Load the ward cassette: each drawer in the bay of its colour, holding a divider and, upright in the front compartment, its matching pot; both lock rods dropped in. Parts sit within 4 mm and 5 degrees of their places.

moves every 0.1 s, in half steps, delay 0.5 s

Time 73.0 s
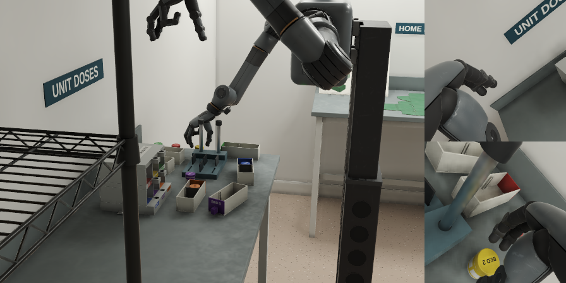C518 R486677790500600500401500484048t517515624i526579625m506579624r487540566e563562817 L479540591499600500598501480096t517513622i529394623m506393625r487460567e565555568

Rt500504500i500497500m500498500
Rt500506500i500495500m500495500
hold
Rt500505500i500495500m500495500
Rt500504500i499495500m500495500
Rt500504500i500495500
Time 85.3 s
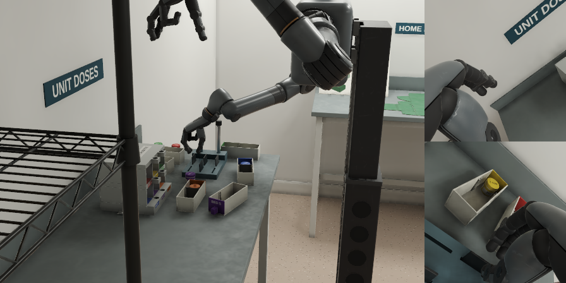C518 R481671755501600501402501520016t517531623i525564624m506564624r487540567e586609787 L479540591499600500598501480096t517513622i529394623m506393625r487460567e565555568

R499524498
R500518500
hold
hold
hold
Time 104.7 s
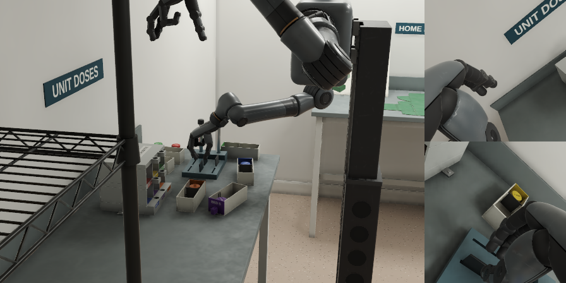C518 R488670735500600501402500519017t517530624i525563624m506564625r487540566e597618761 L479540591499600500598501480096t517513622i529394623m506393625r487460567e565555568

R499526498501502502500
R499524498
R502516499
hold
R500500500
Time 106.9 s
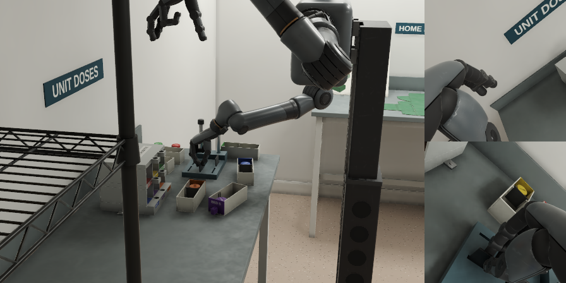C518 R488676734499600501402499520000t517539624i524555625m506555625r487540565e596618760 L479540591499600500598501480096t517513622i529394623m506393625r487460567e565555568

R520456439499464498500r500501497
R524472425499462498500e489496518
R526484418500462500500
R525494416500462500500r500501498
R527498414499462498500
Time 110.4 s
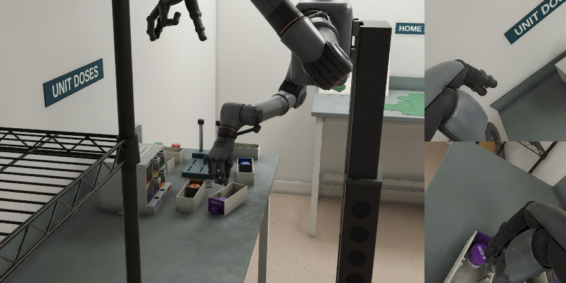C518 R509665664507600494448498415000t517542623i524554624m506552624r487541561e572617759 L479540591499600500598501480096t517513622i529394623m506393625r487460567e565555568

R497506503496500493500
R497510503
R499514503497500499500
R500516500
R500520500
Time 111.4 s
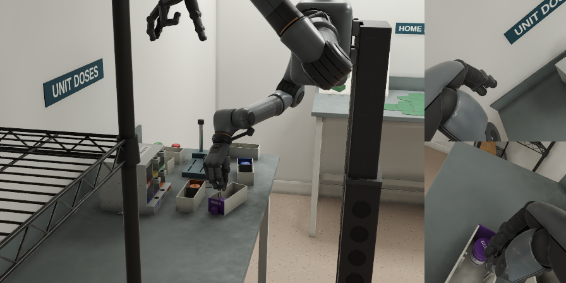C518 R508670665515598487448497415000t517542623i524554624m506552624r487541561e570616760 L479540591499600500598501480096t517513622i529394623m506393625r487460567e565555568

hold
R501494504
R501476502501500497500
R498466501
R498470501499500498500
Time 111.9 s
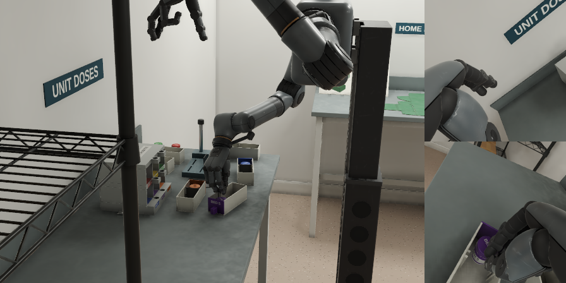C518 R508673665515598486448496415000t517542623i524554624m506550622r487541561e570616759 L480540591499600500598501480096t517513622i529394623m506393625r487460567e566555568

R501482502
hold
hold
hold
R498506501498498501500
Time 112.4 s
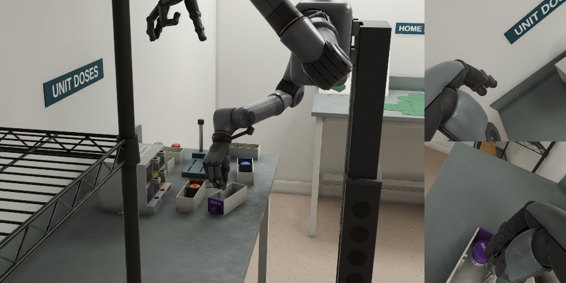C518 R508668665516598487448497415000t517542623i524554624m506552624r487541561e570616760 L479540591499600500598501480096t517513622i529394623m506393625r487460567e565555568

R498510501497498503500
R500514500497498503500
R502516499
R500518500
R500518500
R500520500
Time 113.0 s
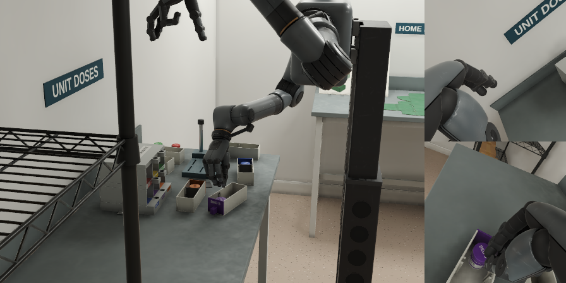C518 R508667665516598486448497415000t517542623i524554624m506552624r487541561e570616761 L479540591499600500598501480096t517513622i529394623m506393625r487460567e565555568

R500522500
R501516502
hold
hold
hold
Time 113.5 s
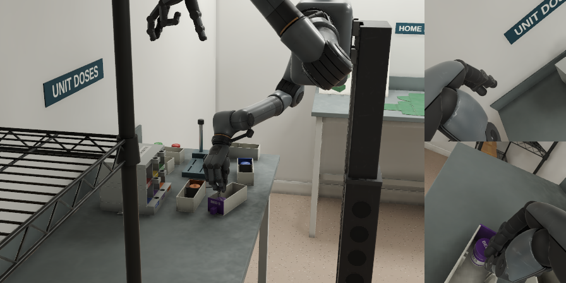C518 R508671665515598485449495414000t517542623i524554624m506552624r487541561e570616760 L479540591499600500598501480096t517513622i529394623m506393625r487460567e565555568

Rt500499500i500501500m500502500r500500501
R500498500t500488501i501511501m500512501r500499503
Rt500477501i502516501m500520501r500499505
R500496500t500475501i502521501m500520501r500499505
Rt500483500i501516500m500516500
R498494501
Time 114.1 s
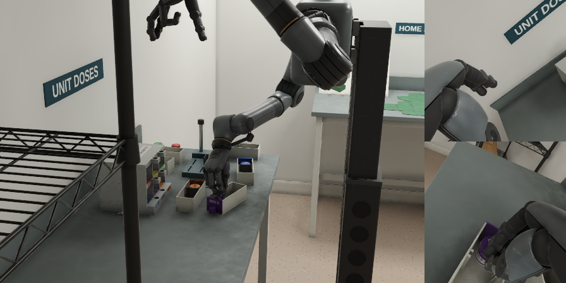C518 R508674665515598485449495414000t517542623i524554624m506552624r487541561e570616760 L479540591499600500598501480096t517513622i529394623m506393625r487460567e565555568

R500484500m500505500
R499472503
R491474518501506502500
R481482538503512501500
R474492561503518501500
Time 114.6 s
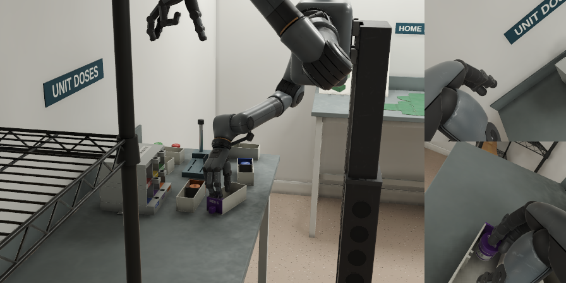C518 R508674665515598485449495414044t517516624i526577625m506576625r487540567e570616760 L479540591499600500598501480096t517513622i529394623m506393625r487460567e565555568

R464496577503522503500
R459500587503526503500
R455500595503528503500
R454500597505530503500
R453500595505530503500
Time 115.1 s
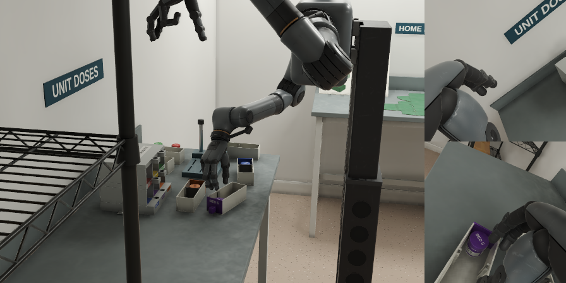C518 R505668671513598485444495417048t517515624i526579625m506579625r487540567e571616763 L479540591499600500598501480096t517513622i529394623m506393625r487460567e565555568

R454500593504528501500
R453500595504528501500
R453500595505528503500
R455500595505528503500
R454498593504528501500
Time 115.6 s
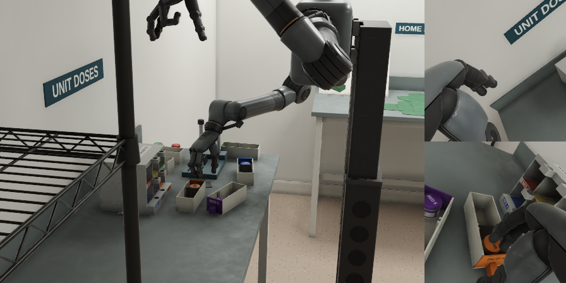C518 R493668695507599486425496434048t517515624i526579625m506579625r487540567e578615771 L479540591499600500598501480096t517513622i529394623m506393625r487460567e565555568

R452500593504528501500
R451500596507530502500
R453500595507530502500
R455500595504528501500
R455500595504528501500
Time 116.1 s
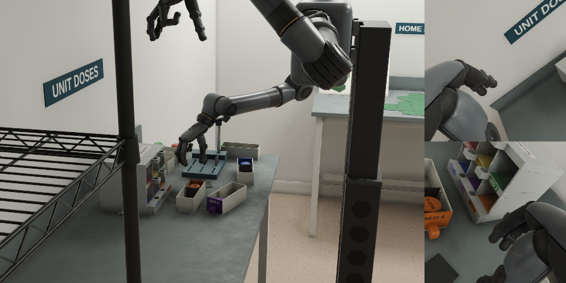C518 R481668720502599488410497456048t517515624i526579625m506579625r487540567e581614777 L479540591499600500598501480096t517513622i529394623m506393625r487460567e565555568

R453498595504528501500
R452498593506528500500
R452500593506528498500
R452500593504530499500
R452500593504530501500
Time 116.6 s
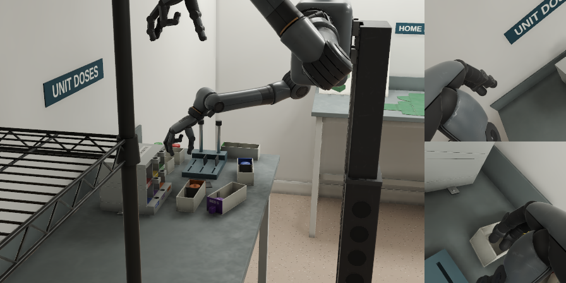C518 R468668746499600492402498481048t517515624i526579625m506579625r487540567e578612779 L479540591499600500598501480096t517513622i529394623m506393625r487460567e565555568

R455498595506528500500
R456498590506528498500
R455500588504528499500
R461506576504524499500
R471514560504518499500
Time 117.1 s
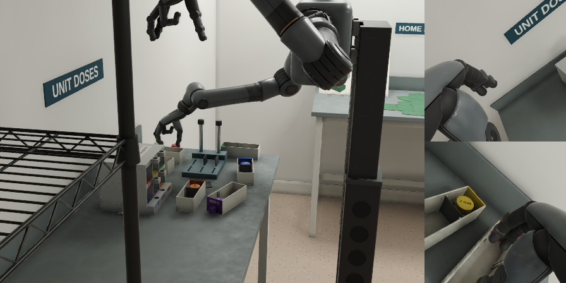C518 R455668772499600496400499508048t517515624i526579625m506579625r487540567e570610780 L479540591499600500598501480096t517513622i529394623m506393625r487460567e565555568

R482522535504512499500
R492526515503506501500
R499518503
hold
R500500500500502500500
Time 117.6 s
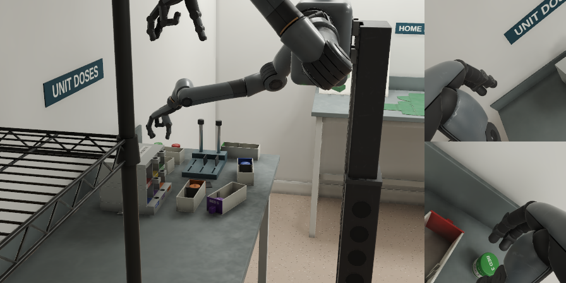C518 R444669795500600500405500531048t517515624i526579625m506579625r487540567e556605779 L479540591499600500598501480096t517513622i529394623m506393625r487460567e565555568

hold
hold
R500512500
R500526500500498500500
R500530500
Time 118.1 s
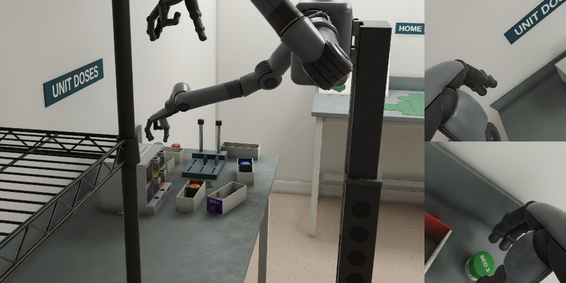C518 R442673798500600501406500535048t517515624i526579625m506579625r487540567e551603777 L479540591499600500598501480096t517513622i529394623m506393625r487460567e565555568

R500526500
R500516500
hold
hold
hold
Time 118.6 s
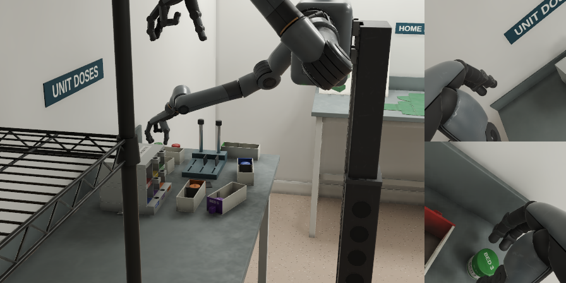C518 R442677798500600501406500535048t517515624i526579625m506579625r487540567e550603776 L479540591499600500598501480096t517513622i529394623m506393625r487460567e565555568

Rt500506500i499495500m500495500
hold
Rt500506500i499495500m500495500
Rt500505500i499494500m500495500
Rt500504500i499494500m500495500
Rt500504500i499494500m500495500
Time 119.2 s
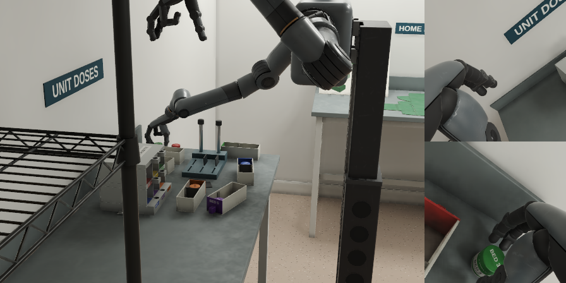C518 R442680798500600501406500535048t517515624i526579625m506579625r487540567e548602775 L479540591499600500598501480096t517513622i529394623m506393625r487460567e565555568

Rt500499500i500499500m500495500
Rm500495500
Rt500502499i500497499m500500499
Rt500508499i500495499m500499499r500500499
Rt501511498i500494499m500498499r500500497
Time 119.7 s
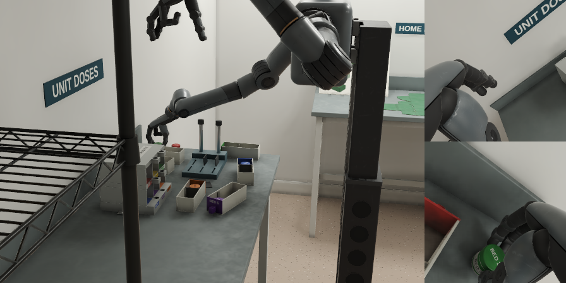C518 R442680798500600501406500535032t517522624i526571625m506570625r487540567e548602775 L479540591499600500598501480096t517513622i529394623m506393625r487460567e565555568

hold
R500490500m500497499r500500497
R502472499r500500497
R510454499499498503500i499494499r500500497
R522436497498496501500m500497499r500500497
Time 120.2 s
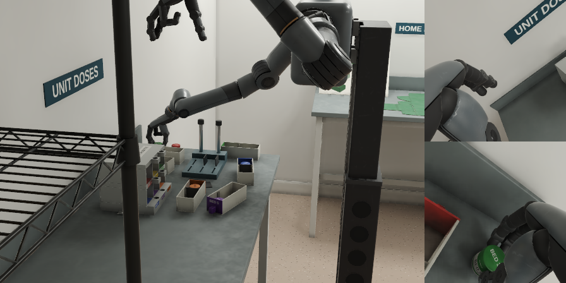C518 R442680798500600501406500535030t516522624i526569625m506568624r487540566e548602775 L479540591499600500598501480096t517513622i529394623m506393625r487460567e565555568

R546434493500496500500t501510498m500496499r500500497e569518539
R572442489500496500500t501511498i499493498
R594462484499494498500r500501498
R603476481499494498500r500501498
R608490482500496500500
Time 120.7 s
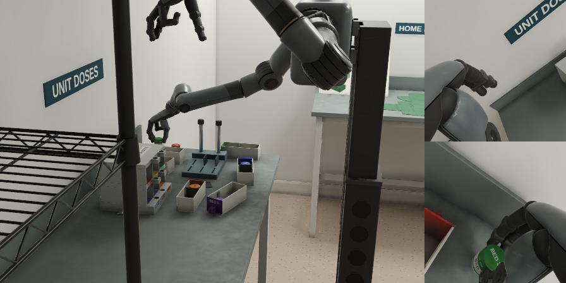C518 R443674798499600501406499535029t517523624i526569625m506568624r487540562e552604777 L479540591499600500598501480096t517513622i529394623m506393625r487460567e565555568

R606498482500496500500r500501499
R606500482499494498500
R608502482497494499500
R608502482497494499500
R606502482
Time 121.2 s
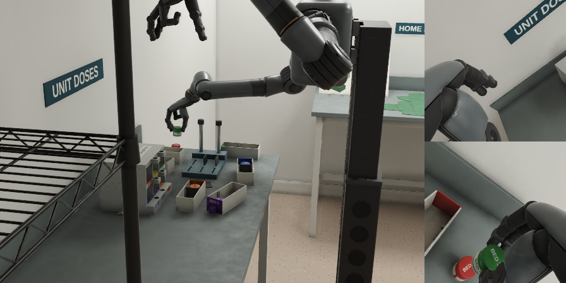C518 R465661794499600501405499530028t517523624i525569625m506567624r487541558e576609785 L479540591499600500598501480096t517513622i529394623m506393625r487460567e565555568

R606502482499496498500e601468494
R606502482499494498500
R594502484
R580504487500496500500
R558512490
